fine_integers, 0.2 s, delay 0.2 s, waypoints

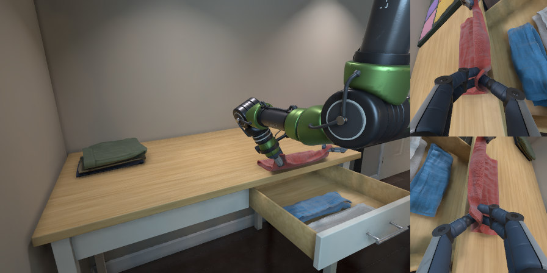R 493 -151 877, 36 69 -63, 79 14 60, 0, tips 0 -6 142, 12 6 144, -12 7 144. L 493 85 881, 35 -70 -63, -78 15 -60, 0, tips 0 7 143, 12 -6 145, -12 -8 145. Base. Camera -130 625 1184, 89 -37 -26, -39 -92 -5
49334,-15103,87706,-15181,-22991,-13147,0,0,-578,14181,1152,636,14368,-1151,677,14449,49267,8535,88079,14994,-23037,13115,0,0,658,14271,1151,-649,14490,-1152,-843,14508,0,0,0

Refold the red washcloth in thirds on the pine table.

50372,-15160,87940,-17223,-21073,-12950,0,0,1264,13097,1152,-717,13686,-1151,-926,13645,50320,8625,88413,17065,-21237,12884,0,0,-1305,13101,1152,868,13769,-1151,847,13705,-26,-30,-1
